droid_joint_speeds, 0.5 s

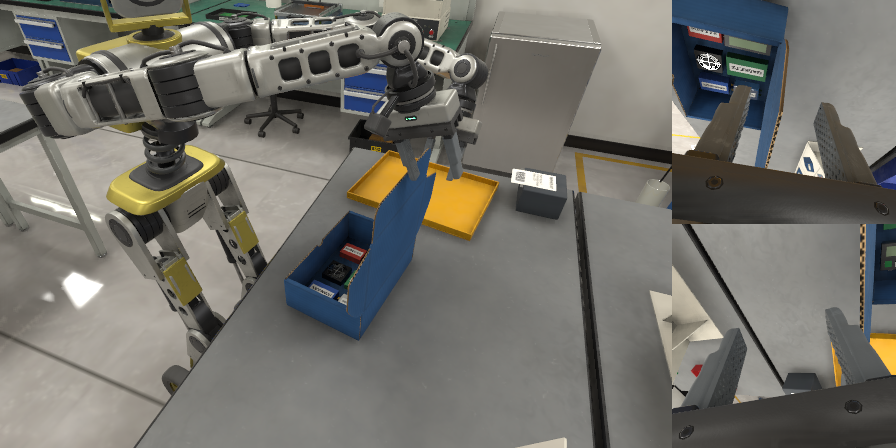R joints 106 -5 -93 33 96 -79 -54, 639 18 349, 35 15 -92, -93 -2 -36, 62. L joints 95 36 -101 54 125 -78 -76, 585 221 221, 1 -47 -88, 100 2 0, 50. Torso joints 430. Base. Camera 806 -545 702, -41 66 -64, 85 53 1

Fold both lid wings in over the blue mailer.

[0.03, 0.29, -0.07, 0.69, -0.04, 0.08, 0.42, 0.44, -0.03, 0.20, -0.01, 0.43, -0.15, 0.34, 0.13, 1.00, 0.001, 0.000, 0.000, 0.000]
